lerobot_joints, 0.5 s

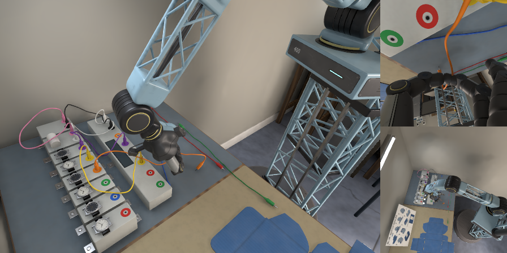R joints -22 65 -7 84 3 63 106, 635 159 76, -49 -21 -85, 4 -97 22, 0, tips 0 -10 157, 30 95 176, 0 7 162, -30 94 176. Torso joints 695. Base. Camera 756 662 612, -22 -76 -61, -97 21 9
{"j1.pos": -21.8, "j2.pos": 65.4, "j3.pos": -7.1, "j4.pos": 84.2, "j5.pos": 3.3, "j6.pos": 62.6, "j7.pos": 105.6, "grip.pos": 0, "thumb_x.pos": 0.0, "thumb_y.pos": -10.4, "thumb_z.pos": 157.4, "index_x.pos": 30.3, "index_y.pos": 94.5, "index_z.pos": 176.1, "middle_x.pos": 0.0, "middle_y.pos": 7.0, "middle_z.pos": 161.5, "ring_x.pos": -30.3, "ring_y.pos": 94.1, "ring_z.pos": 176.4, "t1.pos": 694.9, "forward.pos": 0.0, "left.pos": 0.0, "turn_left.pos": 0.0}

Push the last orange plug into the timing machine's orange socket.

{"j1.pos": -23.7, "j2.pos": 64.7, "j3.pos": -9.2, "j4.pos": 82.4, "j5.pos": 1.5, "j6.pos": 60.0, "j7.pos": 106.8, "grip.pos": 0, "thumb_x.pos": 0.0, "thumb_y.pos": -5.3, "thumb_z.pos": 154.5, "index_x.pos": 30.3, "index_y.pos": 94.4, "index_z.pos": 176.1, "middle_x.pos": 0.0, "middle_y.pos": -3.0, "middle_z.pos": 155.0, "ring_x.pos": -30.3, "ring_y.pos": 94.4, "ring_z.pos": 176.8, "t1.pos": 694.9, "forward.pos": 0.0, "left.pos": 0.0, "turn_left.pos": 0.0}
